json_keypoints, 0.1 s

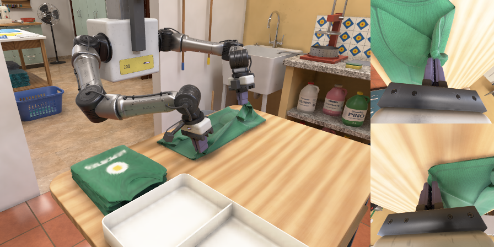R 676 -216 43, 16 22 -96, -99 7 -15, 4. L 623 120 101, 27 -7 -96, 96 -10 27, 2. Base. Camera 1153 -830 482, -61 68 -42, 74 67 1
{"right": {"points": [655.9, -242.3, 158.5, 687.6, -216.8, 45.0, 663.6, -215.0, 41.3]}, "left": {"points": [591.0, 128.3, 216.1, 633.2, 119.2, 103.6, 612.5, 121.3, 97.7]}, "base": [0.0, 0.0, 0.000]}

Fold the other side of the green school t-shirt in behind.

{"right": {"points": [650.2, -243.9, 158.3, 683.4, -216.4, 45.5, 657.1, -216.5, 40.9]}, "left": {"points": [577.0, 127.4, 208.4, 619.2, 118.7, 95.9, 600.2, 121.2, 90.4]}}
